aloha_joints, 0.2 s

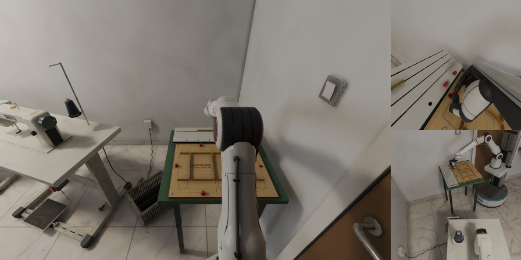R joints 23 33 85 -63 73 80, 613 -368 839, 0 0 -100, -22 -98 0, 0, tips 24 53 154, 26 81 156, 9 64 89, -14 60 79, -31 60 72. Torso joints 390. Base. Head -23 36. Camera 22 121 1473, 74 -32 -59, -39 -92 0
[0.394, 0.571, 1.483, -1.092, 1.280, 1.397, 0.00, 0.024, 0.053, 0.154, 0.026, 0.081, 0.156, 0.009, 0.064, 0.089, -0.014, 0.060, 0.079, -0.031, 0.060, 0.072, 0.390, 0.000, 0.000, 0.000, -0.400, 0.627]

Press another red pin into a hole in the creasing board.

[0.394, 0.582, 1.491, -1.092, 1.264, 1.416, 0.00, 0.027, 0.074, 0.143, 0.030, 0.060, 0.144, 0.009, 0.064, 0.089, -0.015, 0.061, 0.079, -0.031, 0.060, 0.072, 0.390, 0.000, 0.000, 0.000, -0.400, 0.627]
